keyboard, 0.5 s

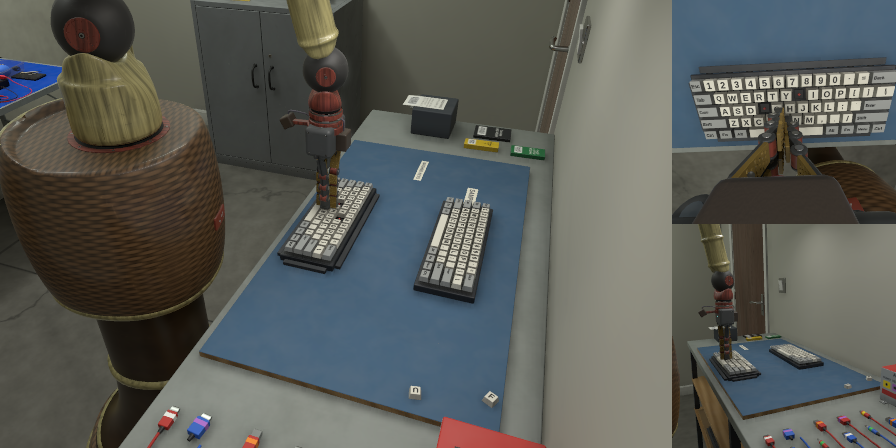R -21 598 950, -1 100 1, -34 0 -94, 0. Base. Camera 657, 0 57 82, 100 0 0

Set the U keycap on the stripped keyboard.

> d19 r24 s64 q2 z28
